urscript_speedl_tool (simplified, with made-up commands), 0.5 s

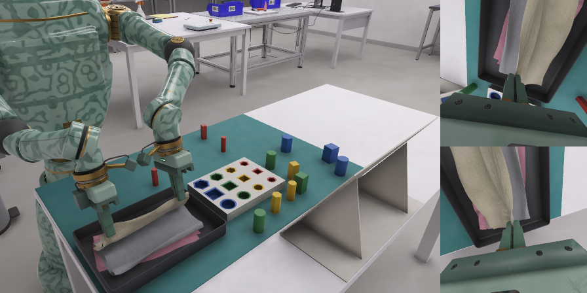R -243 528 551, 17 97 -18, 64 -25 -72, 2. L -98 526 677, 17 97 -19, -64 25 72, 2. Base. Camera 1367, 1 49 87, 100 -1 0

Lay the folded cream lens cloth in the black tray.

right: speedl(in_tool([-0.001, 0.043, 0.073, -0.01, -0.01, -0.01]), a=5)
right: rq_move(255)
left: speedl(in_tool([0.001, -0.042, 0.073, 0.03, 0.00, 0.00]), a=5)
left: rq_move(249)
set_base([0.000, 0.000, 0.000])
